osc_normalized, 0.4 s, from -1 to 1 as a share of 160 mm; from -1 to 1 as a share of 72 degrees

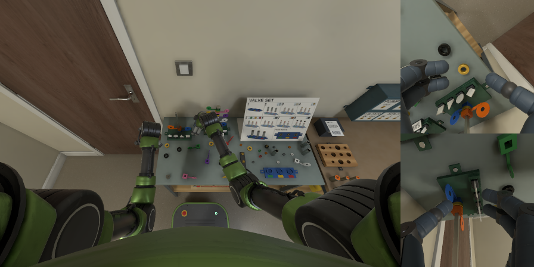R 600 36 891, 5 39 -92, -99 11 0, 39, tips 0 -28 145, 12 27 146, -12 28 147. L 490 268 910, -1 0 -100, 70 72 0, 43, tips 0 31 129, 12 -30 130, -12 -29 131. Base. Head 0 60. Camera 100 0 1700, 50 0 -87, 0 -100 0

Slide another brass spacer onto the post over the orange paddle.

[-0.256, -0.496, 0.193, -0.071, 0.011, -0.104, 0.36, 0.000, 0.000, 0.000, 0.000, 0.000, 0.000, 0.000, 0.000, 0.000, 0.175, -0.204, -0.256, 0.000, 0.001, -0.061, 0.32, 0.000, 0.000, 0.000, 0.000, 0.000, 0.000, 0.000, 0.000, 0.000, 0.000, 0.000, 0.000, 0.000, 0.000]
